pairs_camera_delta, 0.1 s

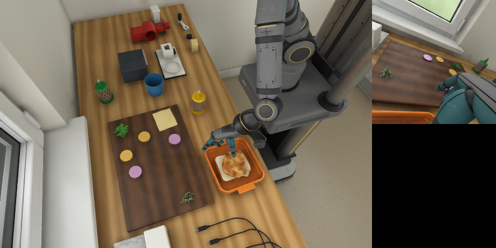R 105 88 763, -6 75 66, -98 -18 12, 60, tips 13 -10 103, 13 88 104, 5 36 63. Base. Camera 800, 0 -53 -85

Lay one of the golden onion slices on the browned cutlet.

position x=-59 y=-7 z=+2 rotation rx=+0.0 ry=+1.6 rz=+2.6 grip=-1 thumb thumb_x=+0 thumb_y=+0 thumb_z=+0 index index_x=+0 index_y=+0 index_z=+0 middle middle_x=+0 middle_y=+0 middle_z=+0 | base forward=+0 left=+0 turn_left=+0.0
